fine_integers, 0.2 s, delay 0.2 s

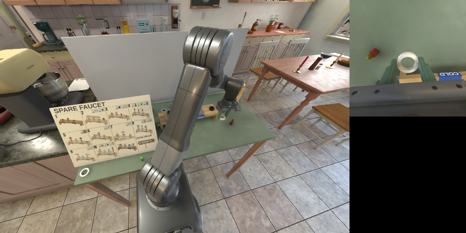R 351 -447 120, 0 -1 -100, -1 100 -1, 42. Base. Head -14 46. Camera -91 -21 662, 68 -16 -72, -24 -97 0
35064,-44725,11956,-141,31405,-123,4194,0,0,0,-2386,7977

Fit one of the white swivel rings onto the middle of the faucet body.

40085,-36687,15086,-149,31386,-53,3204,-14,-4,0,-2391,7976
